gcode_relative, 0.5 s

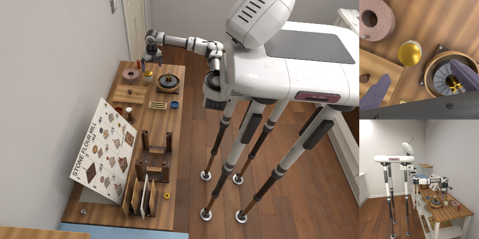R 606 -436 137, 4 -6 -100, -79 -62 0, 110. Base. Camera 387 745 1073, 1 -63 -77, -100 -8 5

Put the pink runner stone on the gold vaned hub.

G91 G1 X105.4 Y-12.9 Z-43.0 A-3.2 B-2.5 C6.9 S110.0
